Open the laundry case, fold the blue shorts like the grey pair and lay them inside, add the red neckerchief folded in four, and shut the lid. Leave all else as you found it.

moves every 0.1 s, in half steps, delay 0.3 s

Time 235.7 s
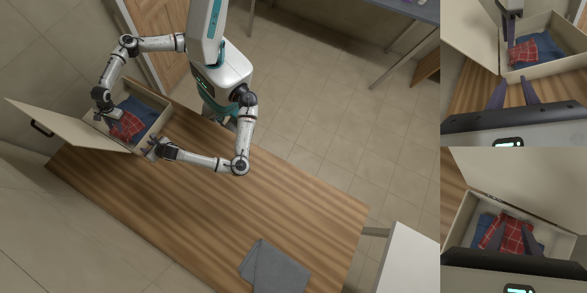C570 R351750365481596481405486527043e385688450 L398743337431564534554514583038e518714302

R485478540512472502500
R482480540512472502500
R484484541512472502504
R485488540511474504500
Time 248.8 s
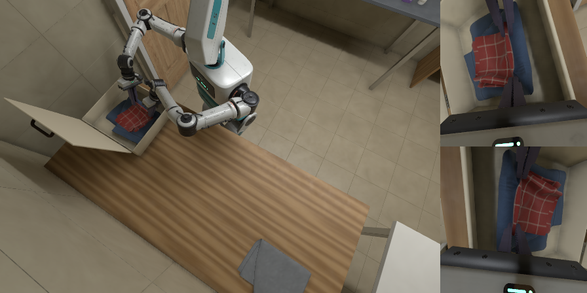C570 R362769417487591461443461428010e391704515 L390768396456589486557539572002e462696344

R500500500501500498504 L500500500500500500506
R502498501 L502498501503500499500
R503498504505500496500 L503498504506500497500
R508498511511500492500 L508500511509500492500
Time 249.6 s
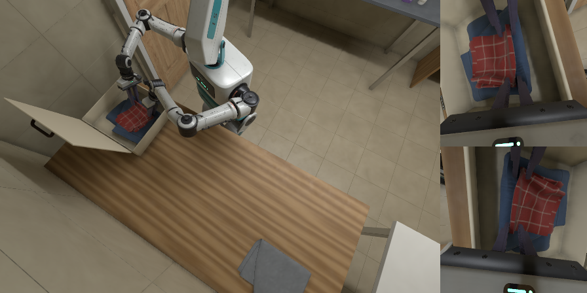C570 R364769418491594466441467426025e390704514 L391768397460591491558533574020e462696344

R512488520515500490500 L512488520515500490500
R508472514510500494500e496484491 L508474514508500493500
R504456505504500497504e498480492 L503458504504500497508
R498440495500500500500e497480489 L497440496500500500500
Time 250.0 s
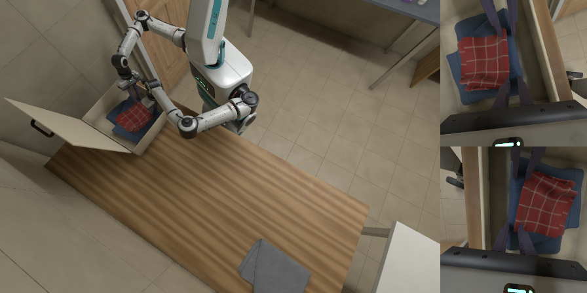C570 R367768423500597477439482423025e389703511 L394767402469595502561518577020e462699343

R492430486496500503510e497482489 L492428486496500503514
R487426479495500504500e496478486 L487426479495500504500
R486432476494500503504 L486432476493500505518
R487448479495500504500 L485448478
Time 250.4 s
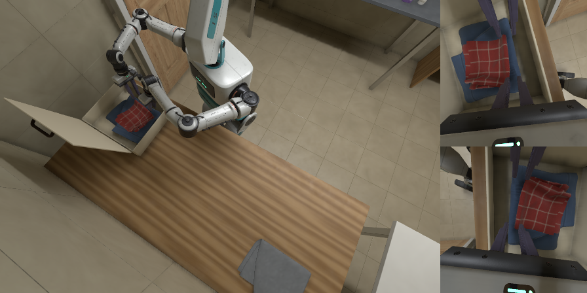C570 R367757424501598480439485422035e388699509 L394756403471595504561515578020e463695343

R489468482496500503500 L488466484496500503500
R493486492
L497496496
R500500500
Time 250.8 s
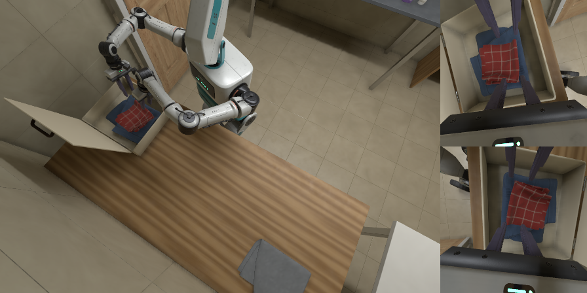C570 R364744419498597476440480423038e387695506 L391743398468595501560520577038e464688343

hold
L501500498
R501498498500504500500 L502500497501500503500
R499494497498508499500 L503496490504500505500
R499488497499510497500 L504494484506502506500
R499486497498514495500 L505492480507502508503
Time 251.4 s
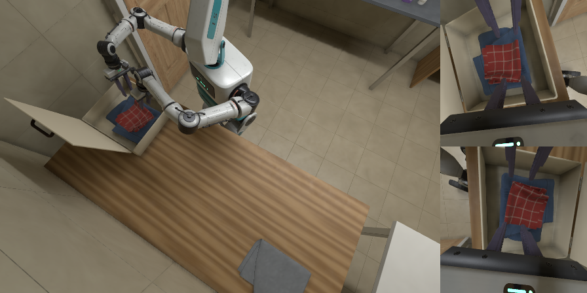C570 R364743418499597475439480423038e387694505 L391742397467595500560521577038e464687343

R500482496497518494500 L507490476508500509500
R500480496497520494500 L508486470510500510500
R501476494497522494500 L506484464511502513500
R501474494498526492500 L506482460512502516503
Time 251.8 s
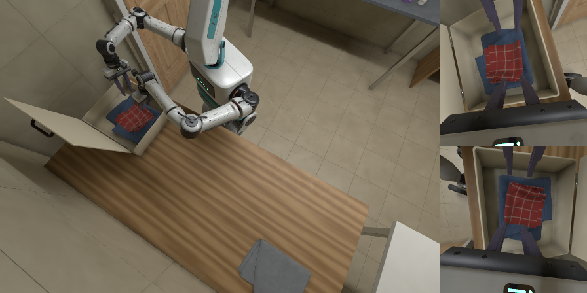C570 R364741418499597475433480428038e387694505 L391741394463593504560521577038e467688337

R501470494497530489500 L507478456513502517500
R501468494497532489500 L508476454513502517500
R500468491496534491500 L506476453514502515500
R500466491496534491500e502482497 L504474452516502516503
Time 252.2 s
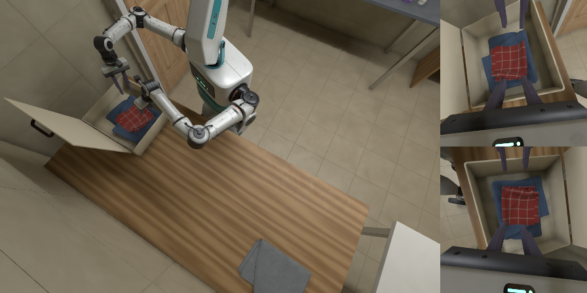C570 R364735417499596472419483444038e386692504 L393737386453587513558520579042e479692323

R499466493495534488500 L504472452515502518500
R499466493495534488500 L504470452513502519500
R499468493497534489500 L504470447513502519500
R500466491497534489500 L506466444513502517504
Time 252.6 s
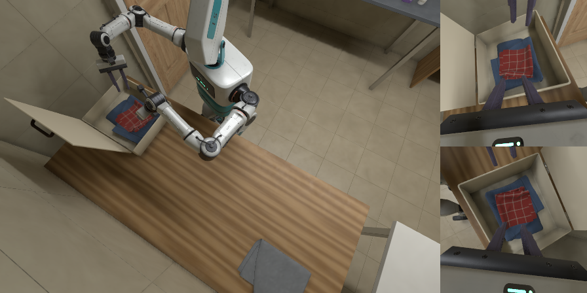C570 R364729415499595470408488464038e387690503 L394732376444580522557518580045e488696314

R500466491495534488500 L506462441513502517500
R499466493494534490500 L504460440511502518500
R499468493496534491500 L505460438511502518500
R499466493497534489500 L505458438513502519504
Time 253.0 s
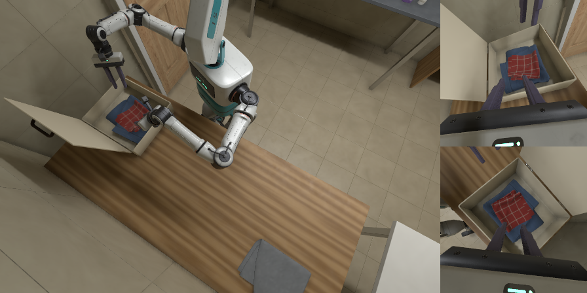C570 R364721413499594467401495489038e387687501 L395725365434569531556517581049e500702307

R499466493495534488500e504480493 L503458437513504519500
R499466493495534488500e506478494 L499458440513504519500
R499466493497534489500 L496460445513502519500
R498466492496534491500 L495462449510502519504
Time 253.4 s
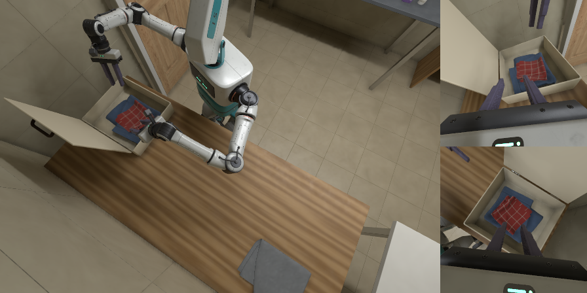C570 R364714412497593464401503515038e387684500 L396716352426556538555517582053e511707303

R499466490494534490500 L490464453511502518500
R498472495496530491500 L488470464510502515500e504510500
R499486497498516495500 L494484483507500508500e500504500
L498494495e500502500
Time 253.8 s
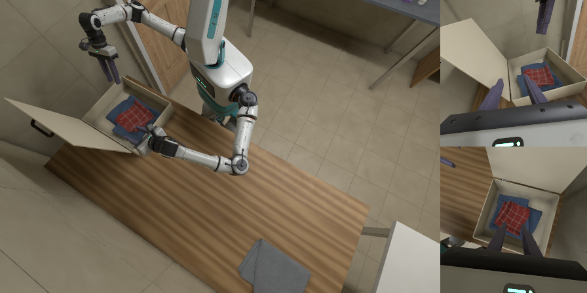C570 R363705410495592461411513543038e388679498 L395706338420540545555518582057e516713302

Le500500500
hold
hold
R499486497497514496503 L491490488506498506500
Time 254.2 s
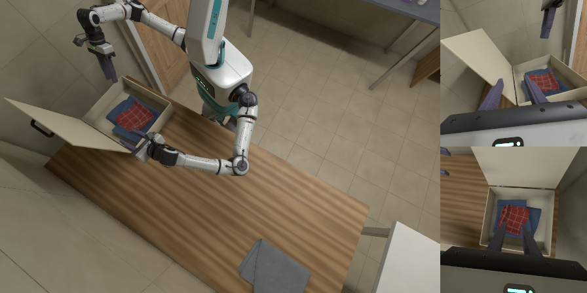C570 R363703409494592461416517552038e388678497 L393703334418534547554517582057e516713302

R498472495496528491500 L482478474513496510503
R500464491497534489500 L478476469518494508500
R500466491497534489500 L477478471520492505500
R499466493495534488500 L477478471520490505500
R498466495495534488500 L476478470520488505500
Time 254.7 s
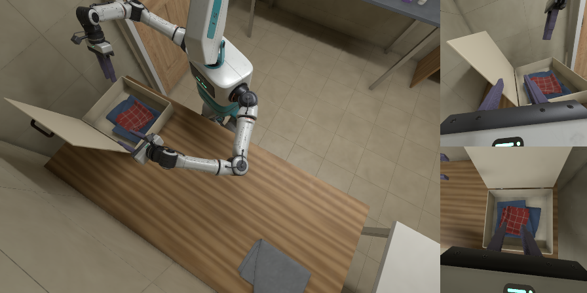C570 R363700409493591460422520560038e388677497 L391701332416529547552515584057e515715302

R498466495496534491500e511474492 L476478470520490505500
R499466493496536491500 L477478471520490505500
R499466493494536490500 L477482471520490505500
R499466493495534488500 L475484472519490504503
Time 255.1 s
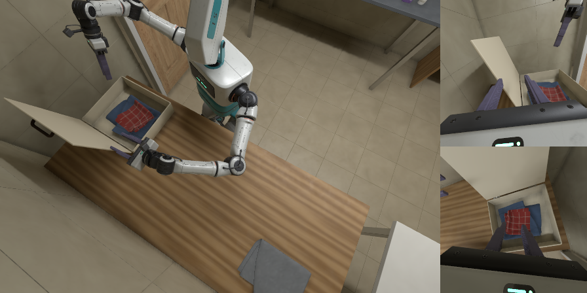C570 R363692407490591459442528577041e389673494 L386696325413519545546503589060e512716303

R497468494497534489500 L475486475519490504500
R498468495497534489500 L476484477518490505500
R499466493494534490500 L480488479516490504500
R498466495494534490500 L483490481514492503500
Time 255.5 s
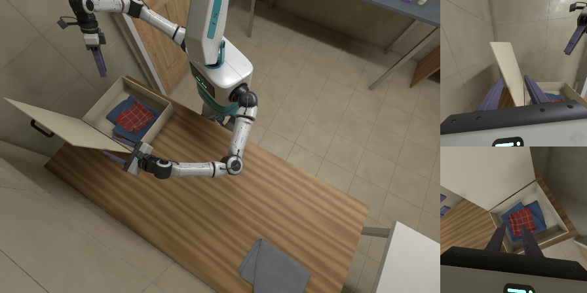C570 R363685406487590459467535588041e391668491 L381692319409510541540491591060e509717304

R498466495496534491500 L486494485511494501500
R499466493497534489500 L488496489508496502500
R499468493497534489500e518472480 L490496490505496503500
R498470495496532491500 L493498492506496501500
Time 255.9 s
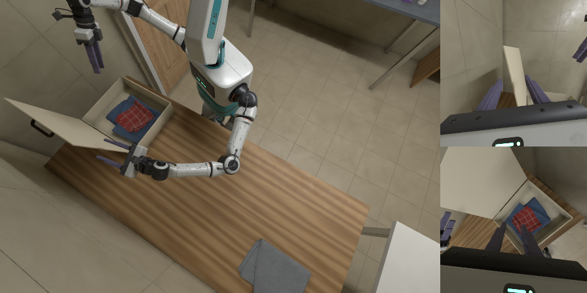C570 R362678404483590460494539592041e393663487 L376689315406503535534480592063e506718305

R498470495496530491500
R498474495496526491500 L500500500500500500500
R500478496497524494500
R499480497497520494500
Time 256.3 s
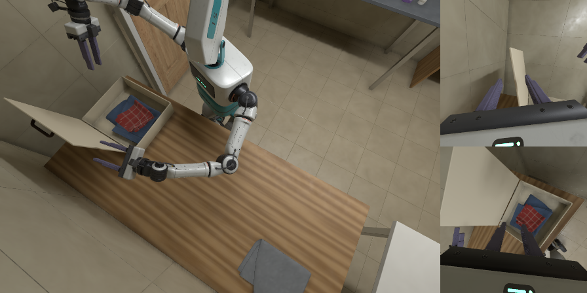C570 R362670403481591462520541589041e397658482 L374688313405500533532476592063e505719306

R499482497497516496500
R499486497497514496500
R499490497499512497500
R500494500499508497500
